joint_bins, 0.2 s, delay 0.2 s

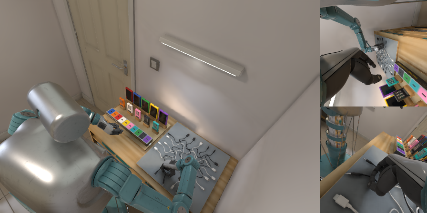R joints 10 56 -12 90 95 -85 -70, 336 -359 813, -25 6 -97, 21 98 1, 0, tips 18 35 107, 20 47 107, 7 45 62. L joints 55 35 -66 143 37 -61 -34, 359 -19 1024, 73 -30 -62, 38 92 0, 16, tips 15 -25 124, 15 -69 125, 6 -44 74. Torso joints 319. Base. Camera -102 -439 1843, 65 26 -71, 45 -89 9

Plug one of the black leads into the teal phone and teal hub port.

128 128 128 128 128 128 128 6 126 113 135 124 149 137 128 127 132 128 128 128 128 128 128 128 44 128 128 128 128 128 128 128 128 128 128 128 128 128
